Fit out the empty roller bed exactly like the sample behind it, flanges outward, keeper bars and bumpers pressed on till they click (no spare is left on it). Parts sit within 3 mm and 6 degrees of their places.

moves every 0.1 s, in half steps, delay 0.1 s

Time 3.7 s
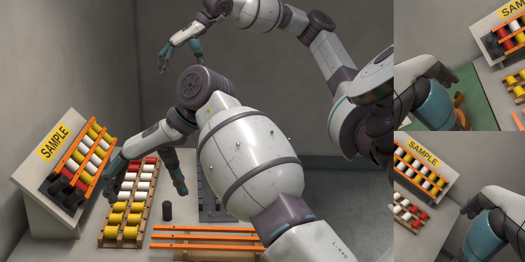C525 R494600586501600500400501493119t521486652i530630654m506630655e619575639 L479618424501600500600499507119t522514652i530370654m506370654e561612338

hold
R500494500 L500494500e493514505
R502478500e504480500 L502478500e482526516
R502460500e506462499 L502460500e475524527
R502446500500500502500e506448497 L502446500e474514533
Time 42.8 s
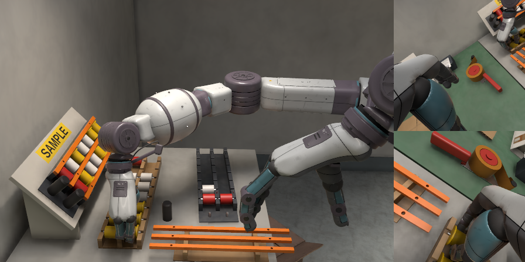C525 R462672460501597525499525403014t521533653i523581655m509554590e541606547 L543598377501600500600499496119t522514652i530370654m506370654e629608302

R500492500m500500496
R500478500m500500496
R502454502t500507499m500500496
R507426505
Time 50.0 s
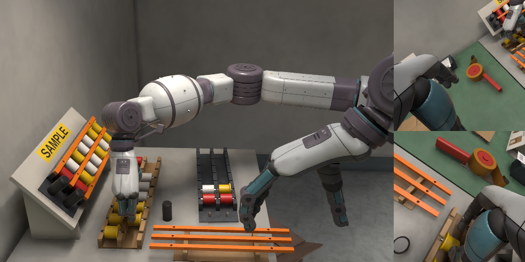C525 R463664472501597525499525403020t522530653i523587655m509555593e543603557 L544598377501600500600499496119t522514652i530370654m506370654e629608302

R499546512t500501500i500497500
R499542510500498500500t500505500i501494500e500516504
R499526508
Ri500494500
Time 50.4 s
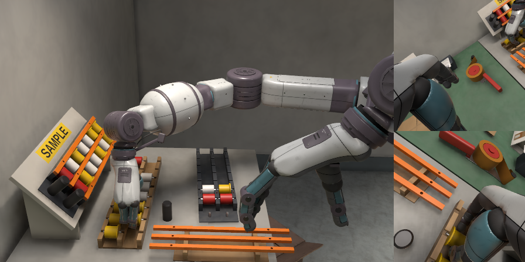C525 R462672474501597526500526403015t522533653i523583655m509555593e543606558 L543598377501600500600499496119t522514652i530370654m506370654e629608302

R502506500t500499500i500497499
Rt500503499i500494498m500500499
Rt500507499i501492498m500499496
R500498502t501508498
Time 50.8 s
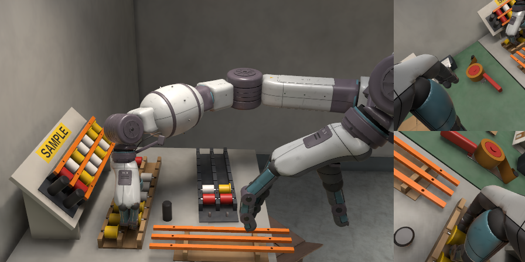C525 R463673474501597526500526403015t521532653i523581655m509555592e543607558 L544598377501600500600499496119t522514652i530370654m506370654e629608302

R500486502m500500496
R500470500500502500500m500500496
R502440502500504500500t500506499m500500496
R506422503500508500500m500500496e506454513
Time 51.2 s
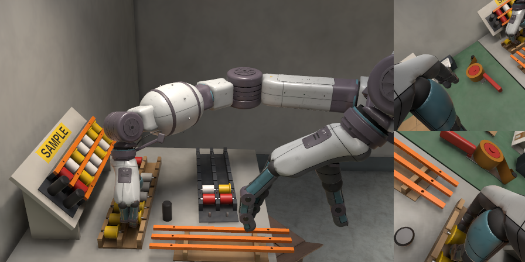C525 R463669474501597526499526403014t522534653i523581655m509554587e544604559 L543598377501600500600499496119t522514652i530370654m506370654e629608302

R514432514500526500500
R523462525502544500500m500500496
R531488539504560500500
R535496542502568500500m500500497e533460577
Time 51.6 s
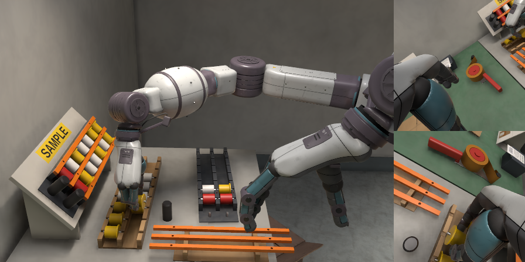C525 R466658478506596526478527406014t521533653i523581655m509554582e547596568 L544598377501600500600499496119t522514652i530370654m506370654e629608302

R539500544502572498500m500501498
R539498544502574498500
R539500544502574498500
R539500544502574498500e534460550
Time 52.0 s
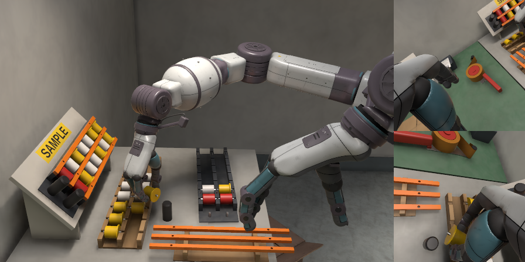C525 R475657487520596522435529430014t521533653i523581655m509555580e555588582 L544598377501600500600499496119t522514652i530370654m506370654e629608302

R539500544502572498500
R540498546502572496500
R540500546502574496500e528474535
R540498546502574496500e528470531
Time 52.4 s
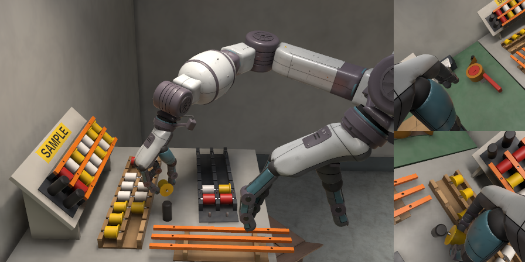C525 R484657496530595509409531472014t521533653i523581655m509555579e561582591 L543598377501600500600499496119t522514652i530370654m506370654e629608302

R542500545502572496500e528472529
R542500545500572496500e528480531
R542500545500572496500e525482527
R542500547500574496500
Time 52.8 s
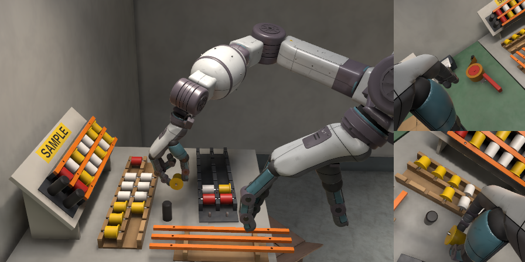C525 R492658504532594492408533520014t521533653i523581655m509555579e567577597 L543598377501600500600499496119t522514652i530370654m506370654e629608302

R542500547500574496500
R544500547499572494500e521494522
R544500545499572494500e523488521
R546500545499572494500e523490521
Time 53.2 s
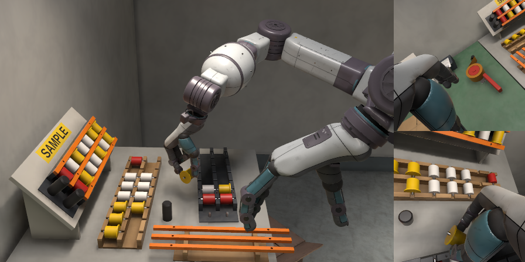C525 R501657513525594476431535563014t521533653i523581655m509555579e573576603 L543598377501600500600499496119t522514652i530370654m506370654e629608302

R546500545500572496500e525494525
R546502545498572496500e525498525
R543514541498568496500
R539524536498560496500
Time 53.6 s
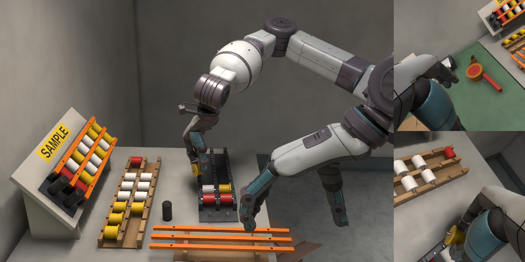C525 R510658522510593464471537588014t521533653i523581655m509555579e579576609 L543598377501600500600499496119t522514652i530370654m506370654e629608302

R527534525500542496500t502507498m500501499
R514536512500522498500
R504526503500508498500
hold
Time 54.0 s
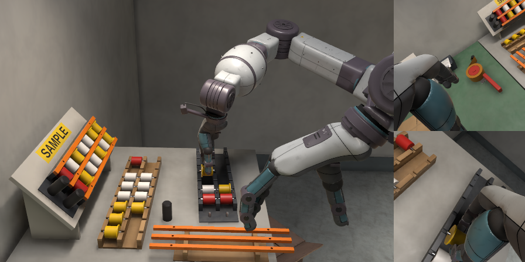C525 R514663526502592462494538592015t522533653i523581655m509556579e580579612 L544598377501600500600499496119t522514652i530370654m506370654e629608302

hold
hold
R502500502502500498500
R502504504
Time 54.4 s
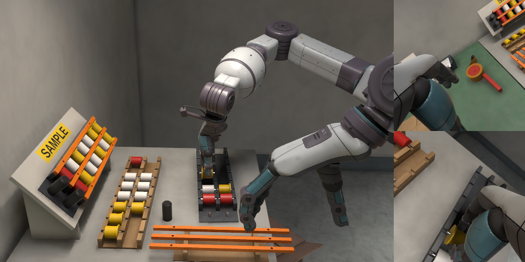C525 R514665526502592461495539592015t522533653i523581655m509556579e580579612 L544598377501600500600499496119t522514652i530370654m506370654e629608302

R500506504
R500506502
R500514502
R502522500e498504500
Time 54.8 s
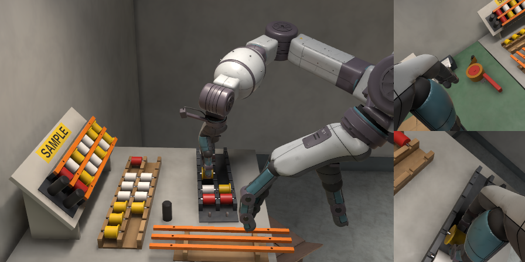C525 R515666527503592462496538592015t522533653i523581655m509556579e580580612 L543598377501600500600499496119t522514652i530370654m506370654e629608302

R500528500e496508498
R498526500e496508498
R498522500e496508498
R500514500t500505499i501495499
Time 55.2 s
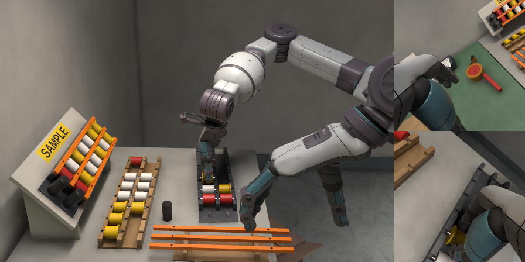C525 R515671527503592462496538592015t522533653i523581655m509556579e579582611 L543598377501600500600499496119t522514652i530370654m506370654e629608302

R500508500t500502500i500498500
Rt500499500i500501500
R500500500
Rt500499500i500501500
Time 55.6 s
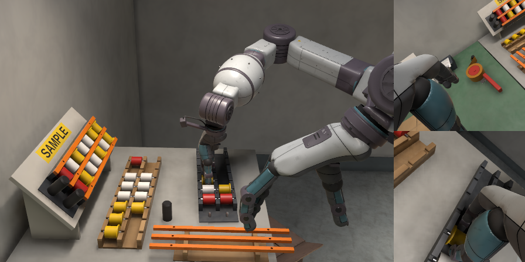C525 R515673527503592462496538592017t522532653i523582655m509556579e579582611 L543598377501600500600499496119t522514652i530370654m506370654e629608302

Rt500499500
R500500500t500497500i499503500
hold
Ri500503500m500499503
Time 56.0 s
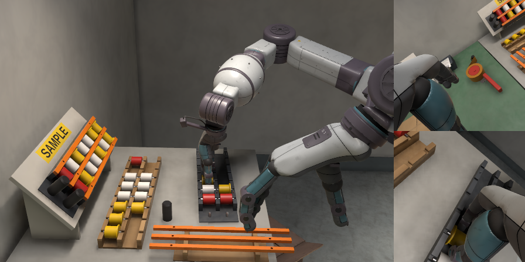C525 R515673527503592462496538592020t522530653i522584655m509556579e579582611 L543598377501600500600499496119t522514652i530370654m506370654e629608302

R500498500t500501500m500498508
R500486502t500501500m500498509
R499470506i500500499m500499509
R492444513m500500506
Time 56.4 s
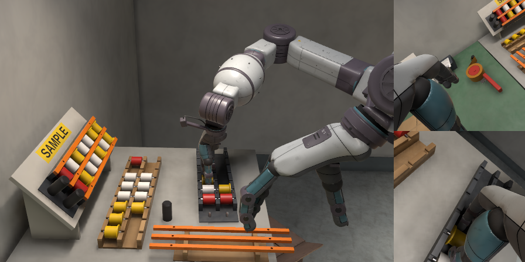C525 R515671527503593462496538592020t522530653i523586655m509554587e580581612 L543598377501600500600499496119t522514652i530370654m506370654e629608302

R480428517m500500503e512468501
R449444514504502500500m499501502e492470483
R420472508508502499500e465482460
R396494504510504499500e447494444
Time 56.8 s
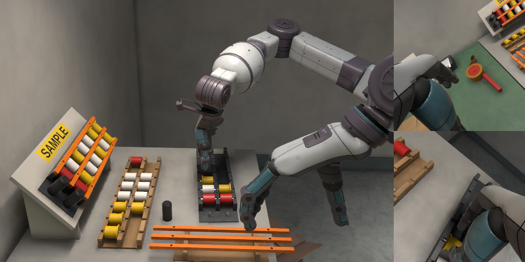C525 R508659530502593463496537593020t522530653i523586654m509554592e578576609 L544598378501600500600499496119t522514652i530370654m506370654e628608302

R384500504510504501500m500500501e442498436
R382502506510504503500e441496431
R384502506510504503500
R388506505510504503500
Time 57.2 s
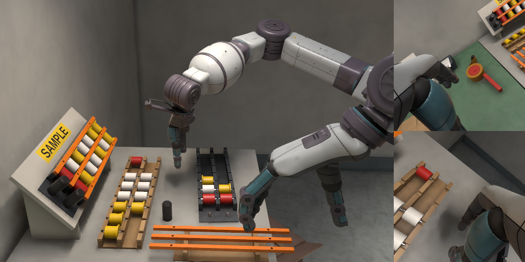C525 R485659532502595470499530595020t522530653i523586654m508554592e566576595 L543598377501600500600499496119t522514652i530370654m506370654e629608302

R398518504510504503500
R424522503508504503500e461516444
R456520503e478504464
R482510502e490502485
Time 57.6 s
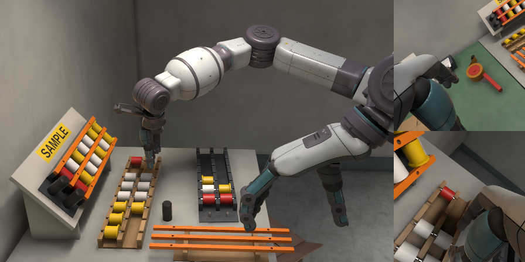C525 R466662533502597475501525597020t522530653i523586654m508554593e557579584 L543598377501600500600499496119t522514652i530370654m506370654e629608302

R496500500502500504500
hold
hold
hold
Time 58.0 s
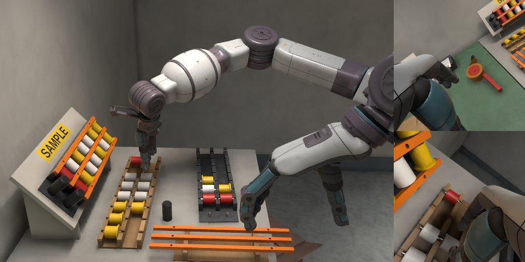C525 R465663533501597476501524597020t522530653i523586654m508554593e557579583 L544598377501600500600499496119t522514652i530370654m506370654e629608302

hold
R500508500498500500500
R500518498
R499536492498502500500
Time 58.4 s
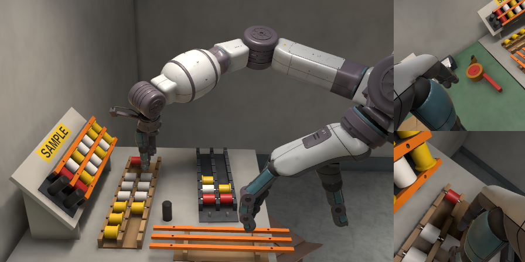C525 R465664533500597475501525597020t522530653i523586654m508554593e557580583 L544598377501600500600499496119t522514652i530370654m506370654e629608302

R499548488
R499544488t500504500i500497500
R499528492
Ri500497500
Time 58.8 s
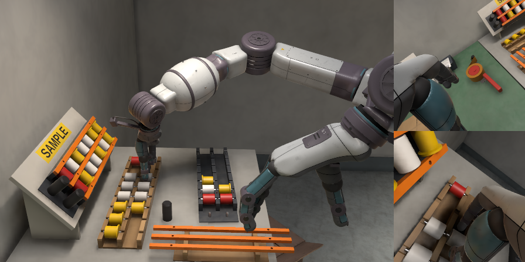C525 R465672531500597475502525597017t522532653i523585654m508554593e555585582 L543598377501600500600499496119t522514652i530370654m506370654e629608302

R502502500t499503500i500496500
Rt499498500
Rt500501500i500499500
R498498500t501505499i501497499m500500497
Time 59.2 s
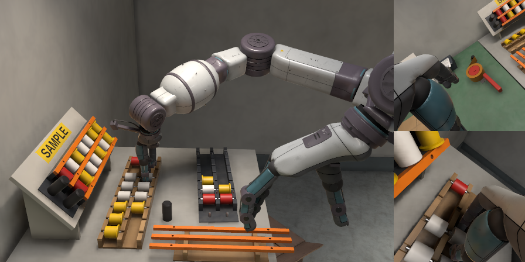C525 R465673531500597475502525597016t521532653i523583655m508554593e555585582 L544598377501600500600499496119t522514652i530370654m506370654e629608302

R500486500t501507499i501496499m500499496
R502468500t501507499i501494499e506478501
R510442501m500500496e513462507
R522430499m500500496
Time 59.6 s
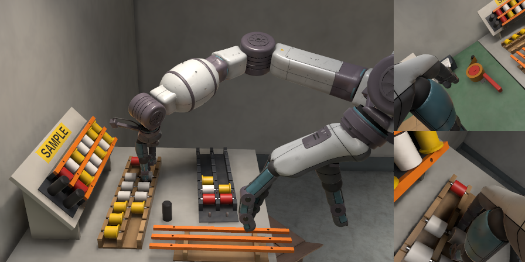C525 R465670531500597475502525597013t522535653i523583655m508553589e556583582 L543598377501600500600499496119t522514652i530370654m506370654e629608302

R552444498496498500500m500500496
R584476496494496499500i500494499m500500496
R606494497492496499500e551486570
R614500496492498499500t501506499m500500496e553488568
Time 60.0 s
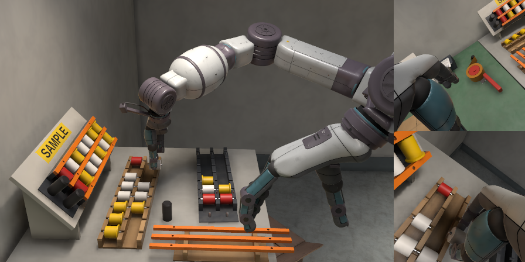C525 R477660530500596472500528596013t522535653i523582655m509554583e565577593 L543598377501600500600499496119t522514652i530370654m506370654e629608302

R618500494492498497500e555494568
R620502492492496497500m500501497e554498564
R618502494492496497500e554502560
R618502494492496497500e553504556
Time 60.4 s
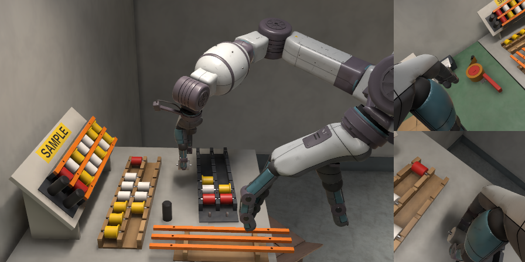C525 R501659528499594467498533594013t522535653i523582655m509554580e576575606 L543598377501600500600499496119t522514652i530370654m506370654e629608302

R614510494491496495500e551508552
R604518496492498497500e546516547
R574526497494498497500e530516531
R544528497
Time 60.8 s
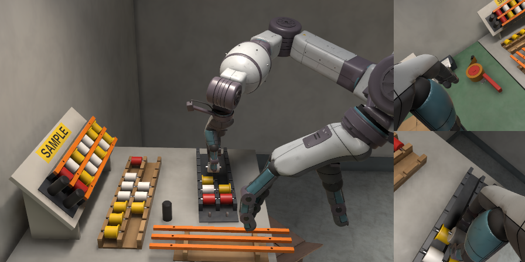C525 R524661527500593462496538593014t522535653i523582655m509555579e585578616 L544598377501600500600499496119t522514652i530370654m506370654e629608302

R518518498
R506510499
hold
hold
